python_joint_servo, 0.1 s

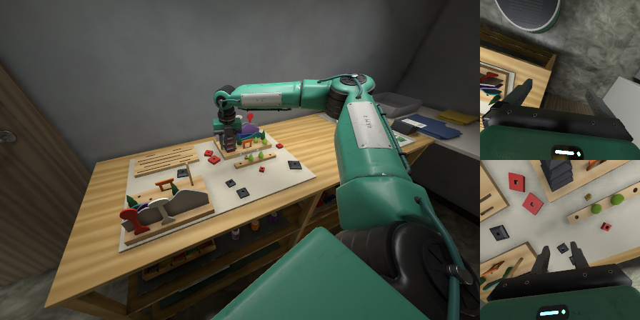R joints 113 50 -116 91 -76 82 62, 637 -337 169, 1 0 -100, -42 -91 -1, 43. L joints 116 75 -96 124 107 -102 51, 431 364 255, 0 0 -100, 0 100 0, 110. Torso joints 545. Base. Head -34 39. Camera 125 -48 567, 64 -44 -63, -57 -82 0
right.servo_j([1.971, 0.864, -2.017, 1.582, -1.323, 1.423, 1.079])
right.gripper.move(0.043)
left.servo_j([2.031, 1.301, -1.667, 2.157, 1.866, -1.785, 0.884])
left.gripper.move(0.110)
torso.move(0.545)
base.move(0.000, 0.000, 0.000)
head.move(-0.601, 0.681)

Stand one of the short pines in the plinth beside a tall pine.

right.servo_j([1.949, 0.937, -2.025, 1.541, -1.347, 1.433, 0.974])
